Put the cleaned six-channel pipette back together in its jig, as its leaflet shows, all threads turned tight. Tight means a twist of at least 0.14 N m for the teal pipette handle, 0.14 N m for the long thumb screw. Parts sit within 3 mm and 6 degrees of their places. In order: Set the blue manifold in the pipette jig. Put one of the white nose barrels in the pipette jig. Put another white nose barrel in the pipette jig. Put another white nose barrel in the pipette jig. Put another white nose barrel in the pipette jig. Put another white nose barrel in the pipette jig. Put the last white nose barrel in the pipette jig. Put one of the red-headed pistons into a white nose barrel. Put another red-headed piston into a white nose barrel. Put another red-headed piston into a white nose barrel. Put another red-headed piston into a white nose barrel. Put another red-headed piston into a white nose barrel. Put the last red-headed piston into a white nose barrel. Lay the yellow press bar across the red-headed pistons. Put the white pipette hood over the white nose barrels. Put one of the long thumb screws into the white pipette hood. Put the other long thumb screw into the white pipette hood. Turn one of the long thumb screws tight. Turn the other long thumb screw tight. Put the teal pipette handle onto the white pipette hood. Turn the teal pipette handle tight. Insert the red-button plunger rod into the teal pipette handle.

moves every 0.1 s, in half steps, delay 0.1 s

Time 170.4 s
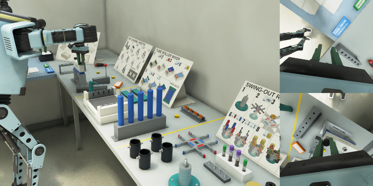C522 R397637714500600500417500556020e428571644 L313631775499600500565501576030e237585784

R502500499499618498500e500496500
R502500499499616498500
R502500499499616498500
R502500499499616498500e500496500
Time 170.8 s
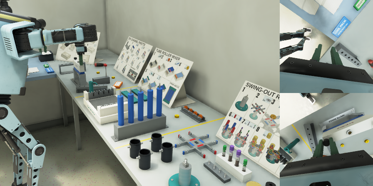C522 R397637714500600500491500600020e428571644 L313631775499600500565501576030e237585784

R500500500499616498500
R500500500500610500500
R500500500500568500500
R500500500500524500500
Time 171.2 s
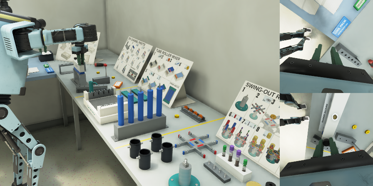C522 R397637714500600500566500575020e428571644 L313631775499600500565501576030e237585784

hold
hold
R500500500500500500510
R500500500500500500509
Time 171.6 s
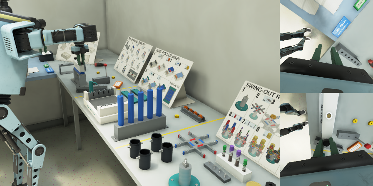C522 R397637714500600500569500572020e428571644 L313631775499600500565501576030e237585784

hold
hold
R500500500500492500500
R500500500500452500500e500494500
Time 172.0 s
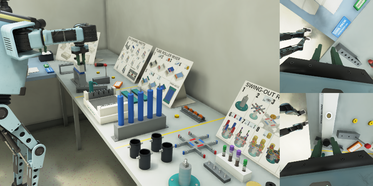C522 R397637714500600500569500572029e428571644 L313631775499600500565501576030e237585784

R500500500500410500500
R500500500500392500500
R500500500500388500500
R500500500500386500500e500498500
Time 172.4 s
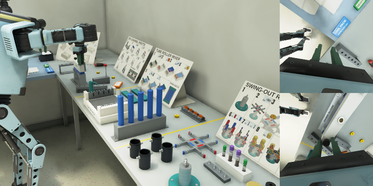C522 R397637714500600500510500599029e428571644 L313631775499600500565501576030e237585784

R500500500500386500500
R500498500500388500500
R500500500500388500500
R500500500500388500500e500498500
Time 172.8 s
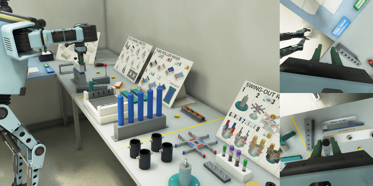C522 R397636714500600500432500573029e428571644 L313631775499600500565501576030e237585784

R500500500500386500500
R500498500500386500500
R500500500500388500500
R500500500500388500500e500498500
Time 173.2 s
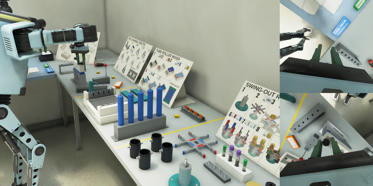C522 R397636714500600500400500496029e428571644 L313631775499600500565501576030e237585784

R500500500498386501500
R500500500500386500500
R500500500500388500500
R502500499500388500500e500496500
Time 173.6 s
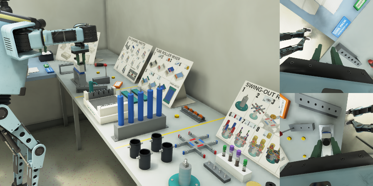C522 R397636714500600500437500422029e428572644 L313631775499600500565501576030e237585784

R500500500500386500500
R500500500500386500500
R500500500498388501500
R500500500498388501500e499498502
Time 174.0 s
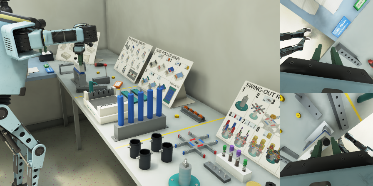C522 R397636714500600500517500402029e428572644 L313631775499600500565501576030e237585784

R500500500500386500500
R500500500500386500500
R500502500500386500500
R500500500500386500500e500496500
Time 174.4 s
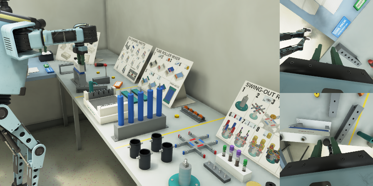C522 R397636714500600500586500449029e428572644 L313631775499600500565501576030e237585784

R500500500500396500500
R500498500500436500500
R500500500498476501471
hold
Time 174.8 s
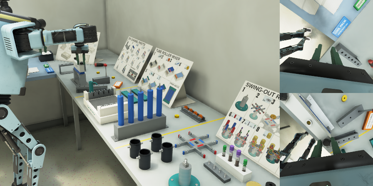C522 R397636714500600500600500507029e428572644 L313631775499600500565501576030e237585784

hold
hold
hold
hold
R500500500500548500500
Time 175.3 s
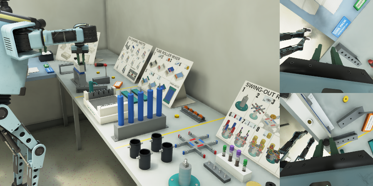C522 R397636714500600500600500508020e428572644 L313631775499600500565501576030e237585784

R500500500500596500500
R500500500500612500500e499496498
R500500500500612500500
R500500500499614498500
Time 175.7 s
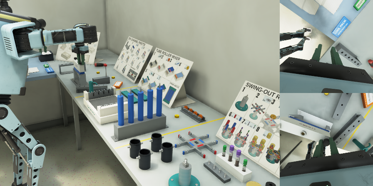C522 R397636714500600500576500436020e428571644 L313631775499600500565501576030e237585784

R500500500499614498500
R500500500500614500500e500496500
R500500500500612500500
R500500500499612498500
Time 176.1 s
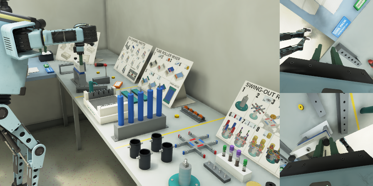C522 R397636714499600500501500400020e428571644 L313632775499600500565501576030e237585784

R500500500499614498500
R500500500500614500500e501496502
R500500500500614500500
R500500500499614498500
